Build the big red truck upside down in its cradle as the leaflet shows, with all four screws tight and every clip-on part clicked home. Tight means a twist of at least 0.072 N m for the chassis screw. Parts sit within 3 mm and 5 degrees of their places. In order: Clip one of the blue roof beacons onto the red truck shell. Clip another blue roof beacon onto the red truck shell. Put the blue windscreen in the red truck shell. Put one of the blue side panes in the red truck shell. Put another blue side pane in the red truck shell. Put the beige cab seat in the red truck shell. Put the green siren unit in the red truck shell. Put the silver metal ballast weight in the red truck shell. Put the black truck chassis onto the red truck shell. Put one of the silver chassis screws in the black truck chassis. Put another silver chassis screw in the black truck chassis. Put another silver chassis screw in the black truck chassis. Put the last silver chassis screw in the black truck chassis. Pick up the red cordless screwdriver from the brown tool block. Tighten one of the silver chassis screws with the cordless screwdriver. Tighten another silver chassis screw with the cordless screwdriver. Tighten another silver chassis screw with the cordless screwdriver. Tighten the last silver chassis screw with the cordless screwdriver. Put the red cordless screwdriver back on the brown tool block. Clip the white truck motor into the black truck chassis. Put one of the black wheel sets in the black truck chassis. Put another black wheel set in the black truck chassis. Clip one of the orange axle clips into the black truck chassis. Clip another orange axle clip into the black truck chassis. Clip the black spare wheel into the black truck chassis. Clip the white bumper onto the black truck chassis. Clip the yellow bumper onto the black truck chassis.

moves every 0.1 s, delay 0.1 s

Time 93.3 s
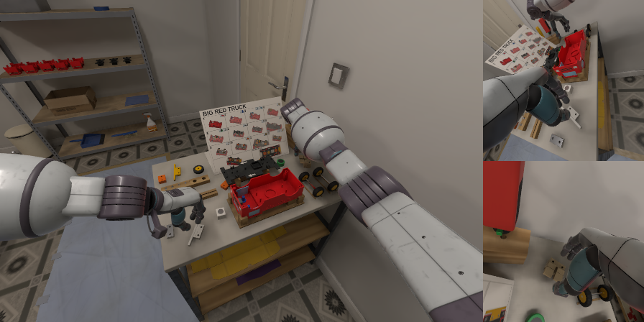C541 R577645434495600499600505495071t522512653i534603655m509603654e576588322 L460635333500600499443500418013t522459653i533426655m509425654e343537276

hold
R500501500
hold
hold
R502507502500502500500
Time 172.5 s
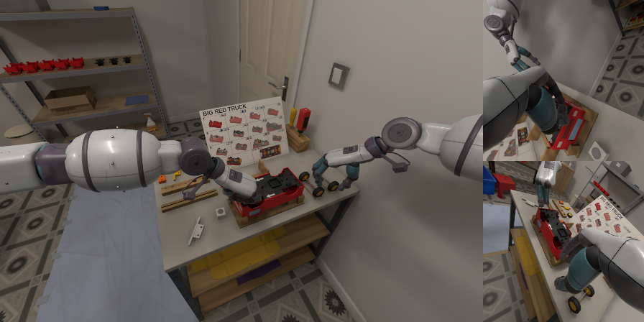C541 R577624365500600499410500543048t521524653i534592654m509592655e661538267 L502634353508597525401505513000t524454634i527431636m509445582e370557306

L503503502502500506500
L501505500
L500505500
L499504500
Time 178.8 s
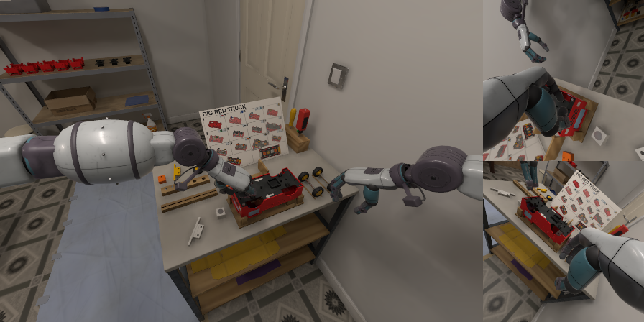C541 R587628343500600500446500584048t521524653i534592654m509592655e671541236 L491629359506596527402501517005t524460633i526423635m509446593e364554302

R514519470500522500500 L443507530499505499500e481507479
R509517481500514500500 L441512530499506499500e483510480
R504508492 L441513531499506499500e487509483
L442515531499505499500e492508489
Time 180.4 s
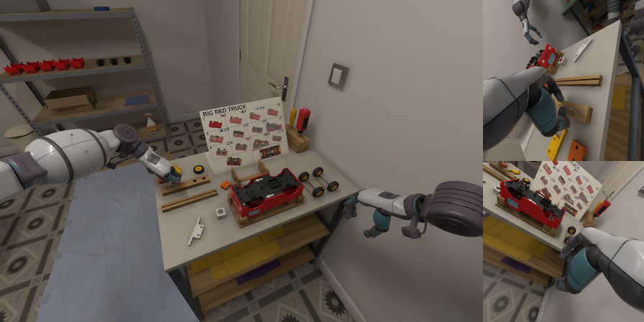C541 R592634334499600500466500594048t521524653i534592654m509592655e672544226 L425653392516597520408508539005t524460633i526423635m509446593e361569295

L500505500
hold
hold
hold
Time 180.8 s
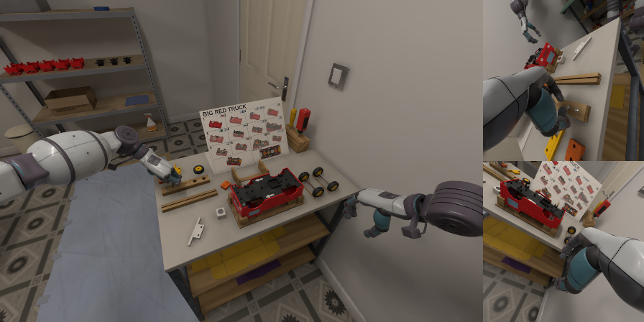C541 R592634334499600500466500594048t521524653i534592654m509592655e672544226 L425654392516597520408507538005t524460633i526423635m509446593e361569295

L500501500
L500503500
L500505500
L500506500
L500506500
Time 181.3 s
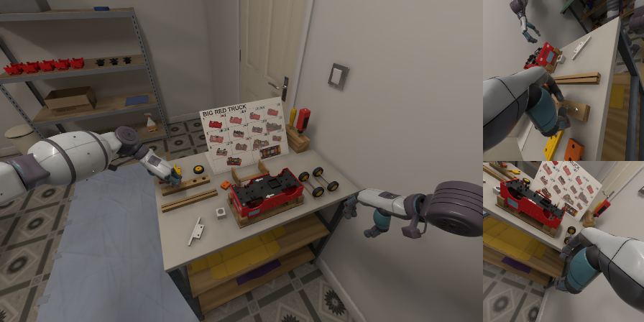C541 R592634334499600500466500594048t521524653i534592654m509592655e672544226 L425656392516597520408507538005t524460633i526423635m509446593e361570295

L500505500
L500505500
L500505500
L500505500
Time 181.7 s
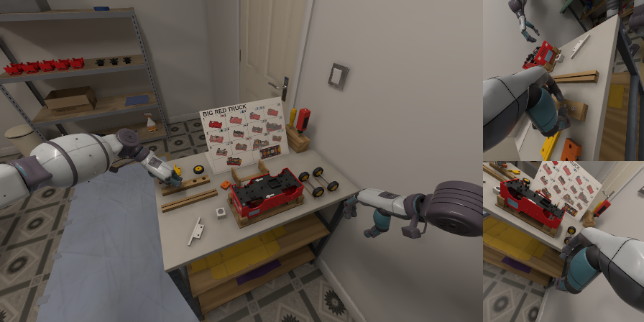C541 R592634334499600500466500594048t521524653i534592654m509592655e672544226 L425658392516597520408507538005t524460633i526423635m509446593e362572295

L500505500
L500505500
L500505500
L500504500e501498502
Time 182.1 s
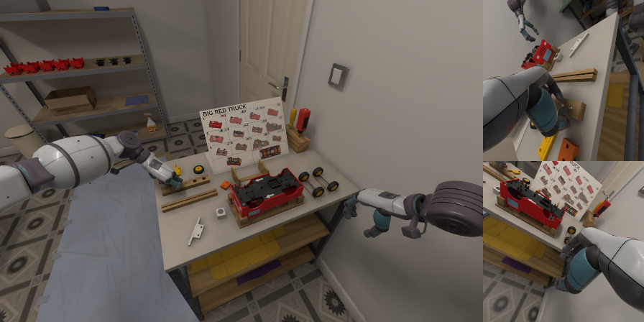C541 R592634334499600500466500594048t521524653i534592654m509592655e672543226 L425660392516597520408507538005t524460633i526423635m509446593e362573295

L500500500e500500500
Li500500501
hold
hold
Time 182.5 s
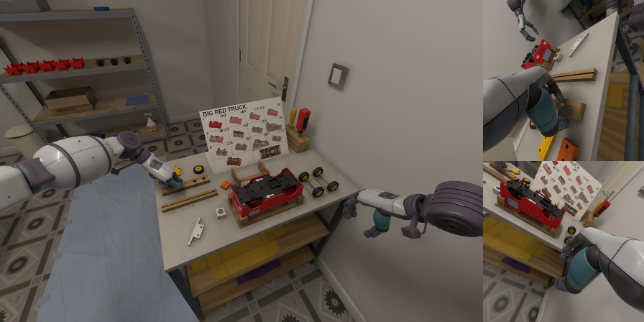C541 R592634334499600500466500594048t521524653i534592654m509592655e672544226 L425660392516597520408507538005t524460633i527423635m509446593e362573295

hold
hold
L499499499t500497500i500503500
L498497498t500495500i500505500
Li500505500
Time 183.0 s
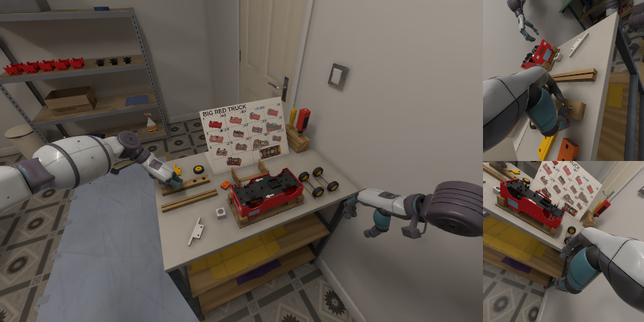C541 R592634334499600500466500594048t521524653i534592654m509592655e672544226 L425659391516597520408507538001t524458633i527426636m509446593e362572295

Lt501496501i501505500
L500500500i501505500
Lt500497500i501505500
Lt500496500i501505500
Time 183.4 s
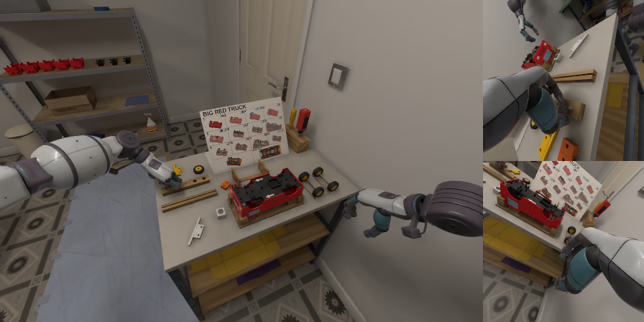C541 R592634334499600500466500594048t521524653i534592654m509592655e672544226 L425659391516597520408507538000t524454634i528431636m509446593e362572295

Lt500499499i500502499
Lt500497497i500503497m500500497
Lm500501496
hold
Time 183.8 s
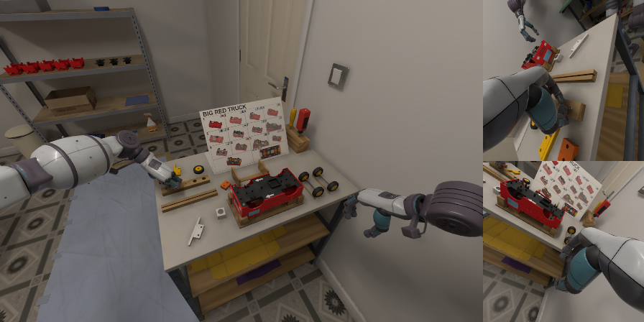C541 R592634334499600500466500594048t521524653i534592654m509592655e672544226 L425659391516597520408507538000t524454633i527431636m509446591e362572295

Lm500500496
Lt501498499m500500496
Lm500500496
Lm500500496
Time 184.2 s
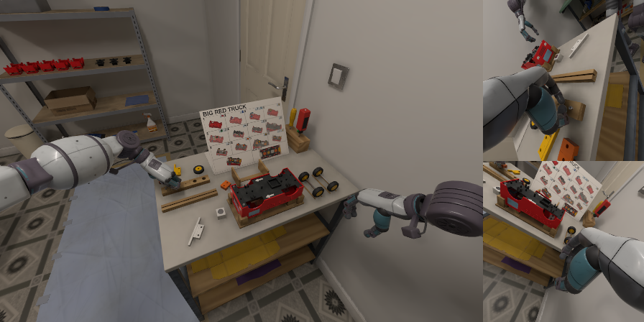C541 R592634334499600500466500594048t521524653i534592654m509592655e672544226 L425659391516597520408507538000t524454633i527431636m509446586e362572295

hold
hold
Lt500499499i500502499
Lt499500500i500500501m500500501
Lt500501500i500499500
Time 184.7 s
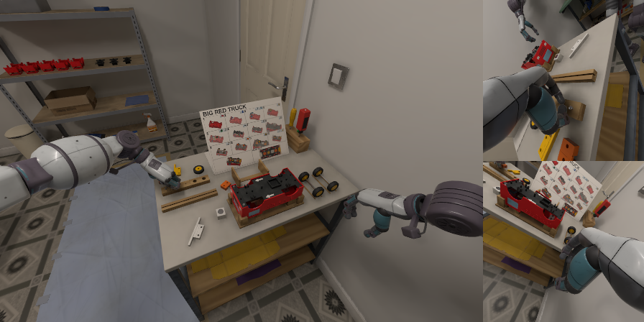C541 R592634334499600500466500594048t521524653i534592654m509592655e672544226 L425659391516597520408507538000t524455633i527431636m509446583e362572295

hold
L500500500t501502500i500498499
Lt500502500
Lt500505500i499494500m500500502
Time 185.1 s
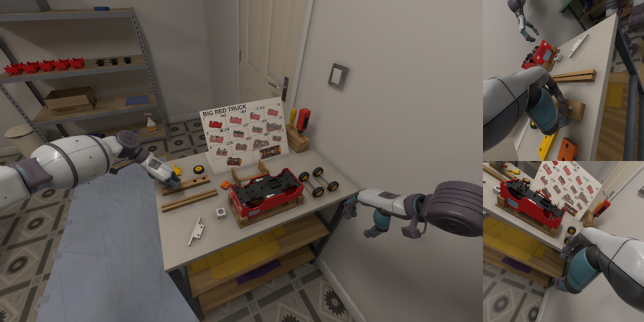C541 R592634334499600500466500594048t521524653i534592654m509592655e672544226 L424659391516597520408507538000t525456633i527429635m509446584e362572295

Lt499503500m500500505
Lt500502500m500500506
Lm500500506
hold
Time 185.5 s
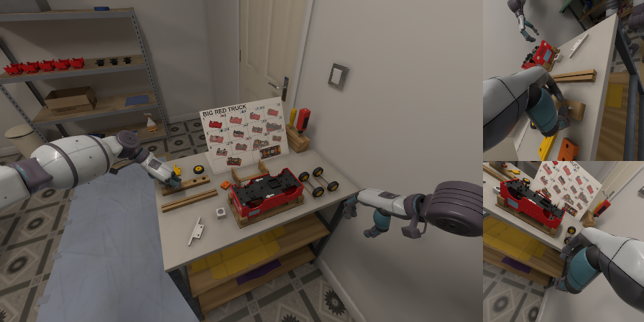C541 R592634334499600500466500594048t521524653i534592654m509592655e672544226 L425659391516597520408507538004t524459633i526424636m509446590e362572295

hold
hold
L501500502m499500501
hold
hold
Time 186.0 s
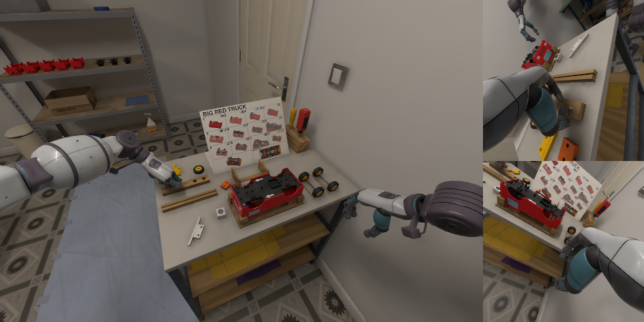C541 R592634334499600500466500594048t521524653i534592654m509592655e672544226 L425659392516597520408507538004t524459633i526424636m508446593e362572295

hold
L500500500t500498500i500502500
Lt500495500i501505500
Li501505500
Lt500496500i501505500
Lt500497500i501505500
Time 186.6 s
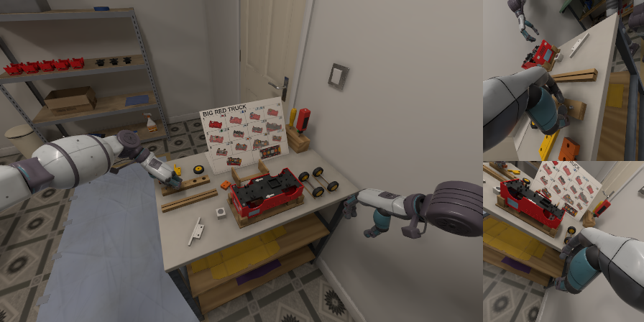C541 R592634334499600500466500594048t521524653i534592654m509592655e672544226 L425659392516597520408507538000t524455633i527428636m508446593e362572295

Lt500497500i501505500
Lt500497500i500505500
Lt500499499i500502499m500500499
Lt500498497i500503497m501500496
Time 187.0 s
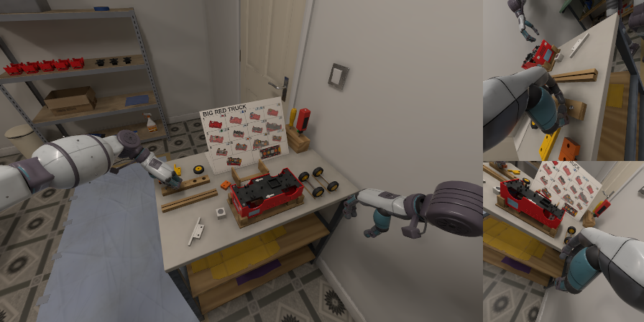C541 R592634334499600500466499594048t521524653i534592654m509592655e672544226 L425659392516597520408507538000t524454634i528432637m508446593e362572295

hold
Lt501495498i501505498m500500496
Lm500500496
Lm500500496
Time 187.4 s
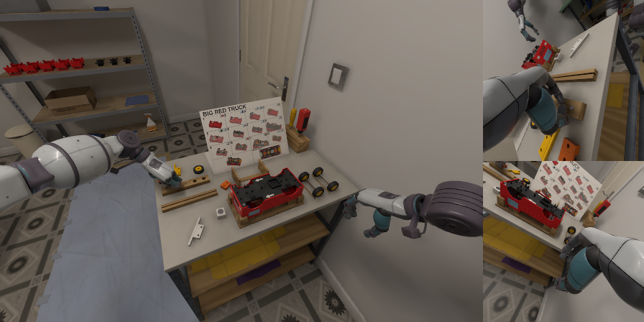C541 R592634334499600500466500594048t521524653i534592654m509592655e672544226 L425659392516597520408507538000t524454633i527432636m509446588e362572295

Lm500500496
hold
Lm500499497
hold
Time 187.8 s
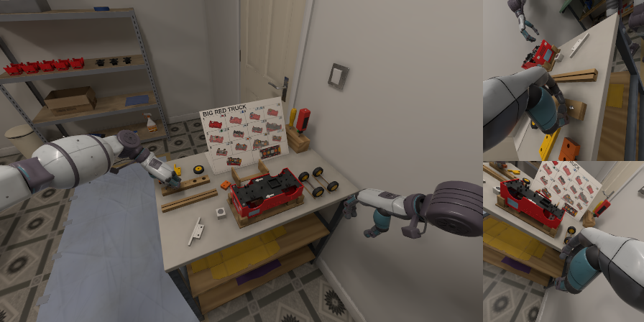C541 R592634334499600500466500594048t521524653i534592654m509592655e672544226 L425659392516597520408507538000t524454634i528432637m509445583e362572295

hold
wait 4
L500499500
L500496500
L500492500
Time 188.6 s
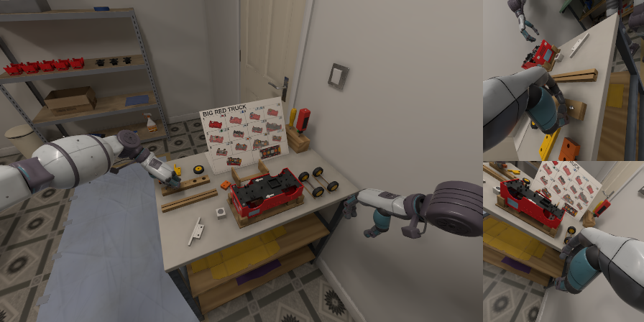C541 R592634334499600500466500594048t521524653i534592654m509592655e672544226 L425659392516597520408507538000t524454634i528432637m509445582e362572295

L500488500
L502479500
L508470499
L523469498e497486502
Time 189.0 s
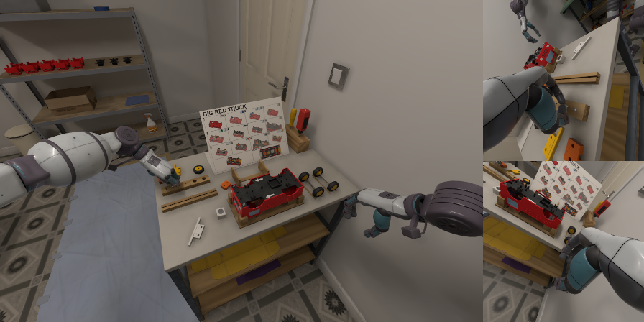C541 R592634334499600500466500594048t521524653i534592654m509592655e672543226 L426652392516597520408507538000t524454634i528432637m509445582e360569294

L538475495e502488506
L552479494e507491510
L559480493e510494513
L563483492e514496516
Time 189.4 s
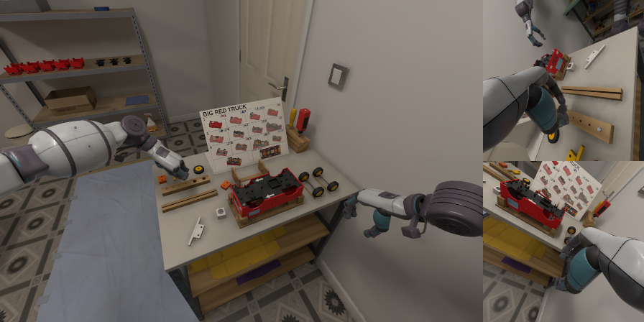C541 R592634334499600500466500594048t521524653i534592654m509592655e672544226 L443642390515597520408507538000t524454634i528432637m509445582e362565298

L563485492e517497518
L563485493e519496519
L563488491e522498520
L564488492e525497521
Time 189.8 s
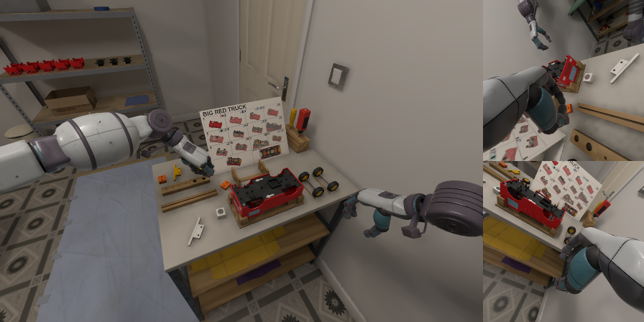C541 R592634334500600500466500594048t521524653i534592654m509592655e672543226 L469635387515597520408507538000t524454634i528432637m509445582e370563306

L563488493e527496522
L563491492e530498523
L564491491e532498523
L564490492e536496523
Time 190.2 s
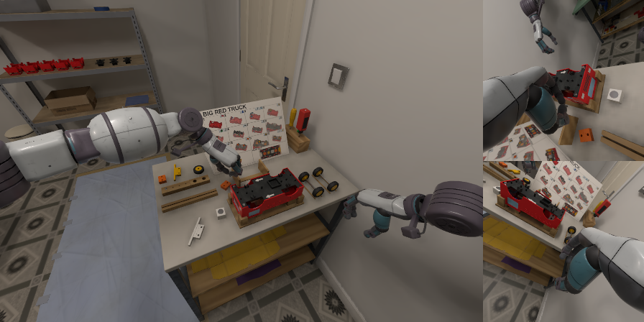C541 R592634334500600500466500594048t521524653i534592654m509592655e672544226 L496631384515597520408507538000t524454634i528432637m509445582e383561316

L564493492e538496523
L564493492e541496522
L564495492e543498521
L564495493e546497519
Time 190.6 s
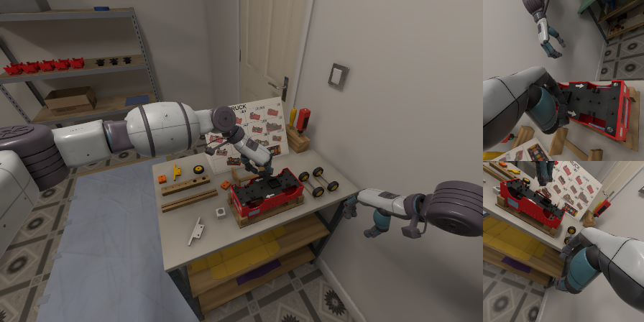C541 R592634334500600500466500594048t521524653i534592654m509592655e672543226 L523628380515597520408506538000t524454634i528432637m509445582e400559325

L563499491e547498518
L557501493501500500500e545499514
L549505493e540502511
L536507496e530504506
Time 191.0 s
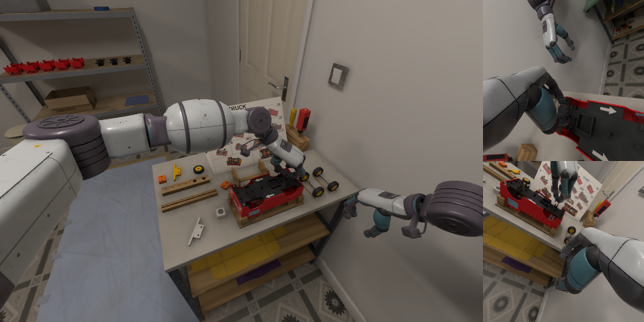C541 R592634334500600500466500594048t521524653i534592654m509592655e672543226 L548628378515597520408506538000t524454634i528432637m509445582e419559332

L523512497e520507503
L511513499
L503513499
L499510500
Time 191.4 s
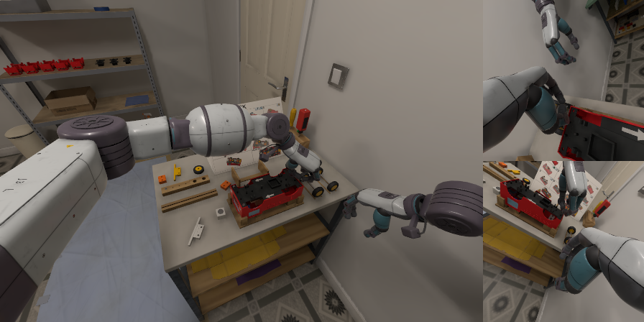C541 R592634334499600500466500594048t521524653i534592654m509592655e672544226 L557632376515597520408506538000t524454634i528432637m509445582e425562333

L499508500
L500506500
L500504500
hold
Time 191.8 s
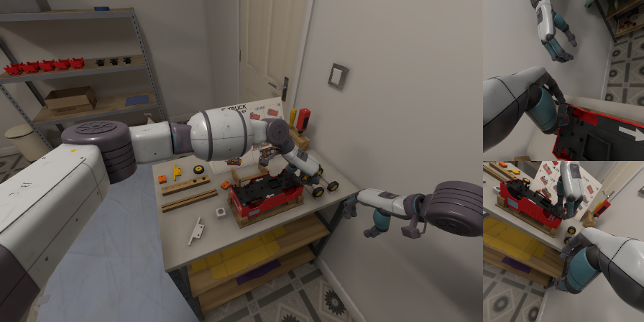C541 R592634334499600500466500594048t521524653i534592654m509592655e672544226 L557635376515597521408506538000t524454634i528432637m509445582e425564332

L500501500
hold
hold
L501500502501500504500
L501501503501500507500
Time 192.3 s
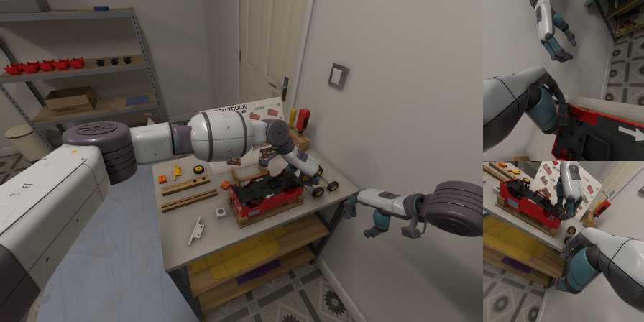C541 R592634334500600500466500594048t521524653i534592654m509592655e673544226 L557636377513597521408504538000t524454634i528432637m509445582e427563333

L501501503501500507500
L501503502501500506500
L500503502
L500503500e504496502
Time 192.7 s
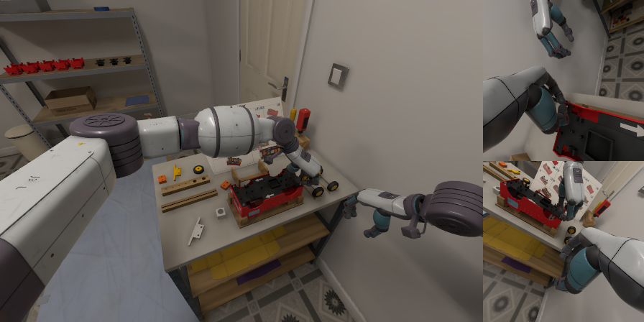C541 R592634334499600500466500594048t521524653i534592654m509592655e672544226 L557637378506597522408496539000t524454634i528432637m509445582e430560334

L499503499
hold
hold
hold
L501501500
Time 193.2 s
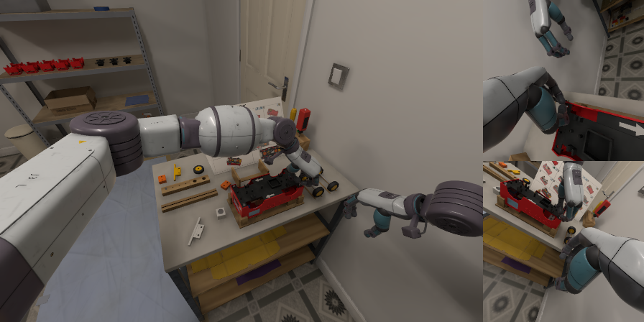C541 R592634334499600500466499594048t521524653i534592654m509592655e672544226 L556637378505597522408496539000t524454634i528432637m509445582e431559334

L500503500
L500504500
L500503500
L500503500
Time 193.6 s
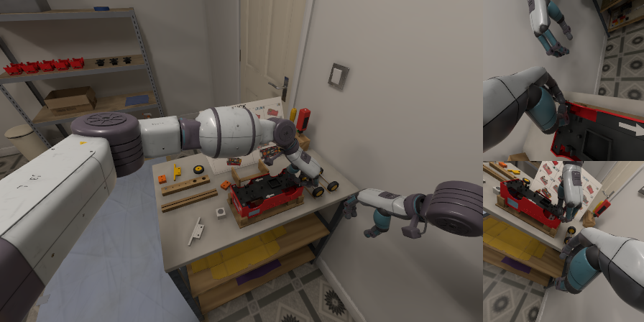C541 R592634334499600500466500594048t521524653i534592654m509592655e672543226 L557638378505597522408496539000t524454634i528432637m509445582e431560334

L500503500
L500504500
L500500500
hold
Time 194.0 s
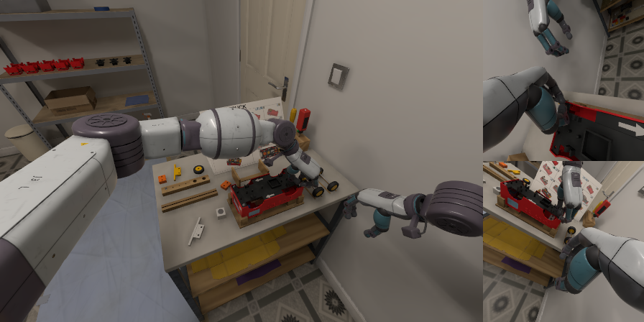C541 R592634334499600500466500594048t521524653i534592654m509592655e672544226 L557639378506597522408496539000t524454634i528432636m509445582e431560334

hold
hold
hold
hold
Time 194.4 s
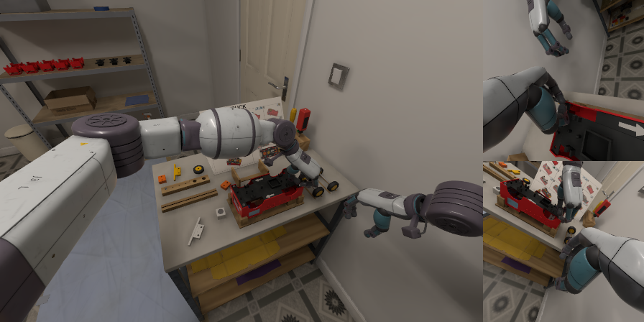C541 R592634334499600500466500594048t521524653i534592654m509592655e672544226 L557639378506597522408496539000t524454634i528432636m509445582e431560334

hold
L501500500500500501500
hold
L500500500
L499501500
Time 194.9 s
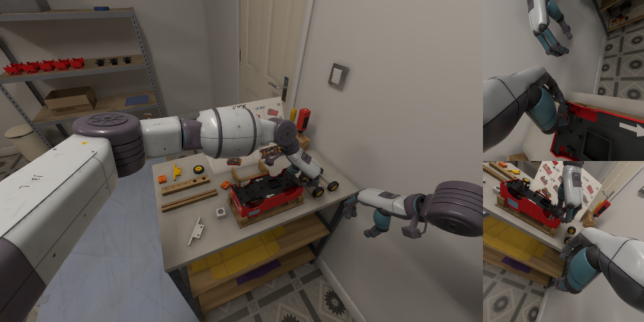C541 R592634334499600500466500594048t521524653i534592654m509592655e672544226 L557639378505597522408496539000t524454634i528432636m509445582e431560334

L499501499
L500501499
L501501500
hold
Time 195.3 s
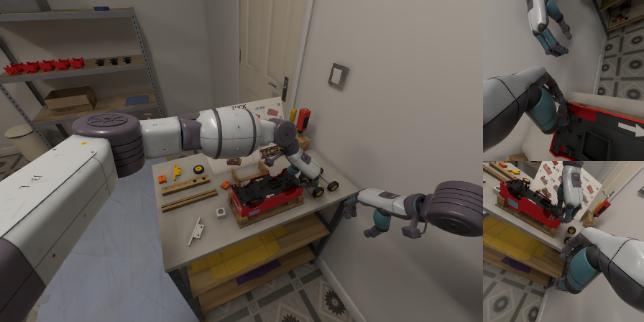C541 R592634334499600500466500594048t521524653i534592654m509592655e672544226 L557639377505597522408496539000t524454634i528432636m509445582e431560334

L501501501
hold
L500502501
L499502501
